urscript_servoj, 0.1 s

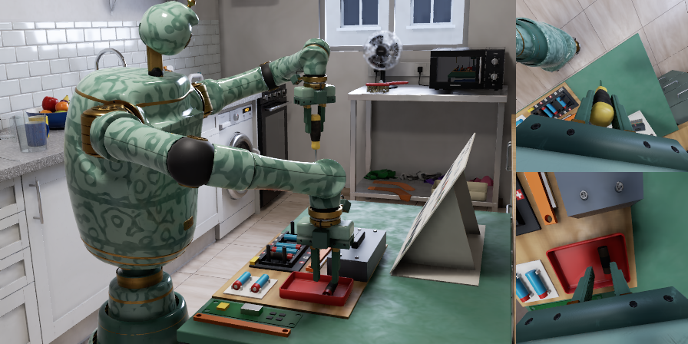R joints 97 36 -103 85 -117 89 -62, 557 -212 50, 1 1 -100, 100 -9 1, 29. L joints 117 62 -87 113 -127 136 131, 431 310 274, -3 4 -100, 78 63 1, 29. Torso joints 276. Base. Camera 768 -1375 568, -28 93 -24, 96 28 -3
servoj([1.6944, 0.6334, -1.8008, 1.4805, -2.0461, 1.5447, -1.0828]) # right
rq_move(188) # right
servoj([2.0447, 1.0887, -1.5107, 1.9727, -2.2082, 2.3756, 2.2806]) # left
rq_move(188) # left
set_torso([0.276])
set_base([0.000, 0.000, 0.0000])

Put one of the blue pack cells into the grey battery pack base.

servoj([1.7064, 0.7344, -1.7787, 1.6932, -2.1047, 1.5903, -0.9828]) # right
rq_move(211) # left
set_base([0.000, 0.000, -0.0001])
